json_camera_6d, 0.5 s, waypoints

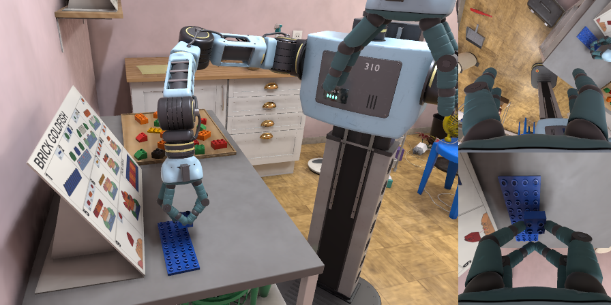R -92 138 712, 6 98 18, 95 -11 29, 25, tips 19 -20 130, 19 21 131, -19 5 126, -19 -5 126. L 193 -78 408, -4 89 45, -80 -30 52, 112, tips 19 66 131, 19 -66 131, -19 -66 131, -19 66 131. Base. Camera 511, 4 -89 -45
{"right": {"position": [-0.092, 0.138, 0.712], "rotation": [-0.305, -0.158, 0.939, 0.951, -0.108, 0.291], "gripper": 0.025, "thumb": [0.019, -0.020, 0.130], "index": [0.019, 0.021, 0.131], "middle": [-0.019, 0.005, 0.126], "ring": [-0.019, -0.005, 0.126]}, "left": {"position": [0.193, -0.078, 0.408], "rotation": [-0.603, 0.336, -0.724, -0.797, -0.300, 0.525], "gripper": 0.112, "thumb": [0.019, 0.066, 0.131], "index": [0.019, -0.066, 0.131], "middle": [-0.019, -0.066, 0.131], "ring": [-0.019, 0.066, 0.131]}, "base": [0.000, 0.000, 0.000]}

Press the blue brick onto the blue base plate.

{"right": {"position": [-0.102, 0.147, 0.693], "rotation": [-0.310, -0.152, 0.938, 0.948, -0.118, 0.294], "gripper": 0.011, "thumb": [0.019, 0.000, 0.122], "index": [0.019, -0.012, 0.115], "middle": [-0.019, -0.010, 0.118], "ring": [-0.019, 0.010, 0.118]}, "left": {"position": [0.193, -0.078, 0.408], "rotation": [-0.603, 0.335, -0.724, -0.797, -0.300, 0.524], "gripper": 0.112, "thumb": [0.019, 0.066, 0.131], "index": [0.019, -0.066, 0.131], "middle": [-0.019, -0.066, 0.131], "ring": [-0.019, 0.066, 0.131]}, "base": [0.000, 0.000, 0.000]}
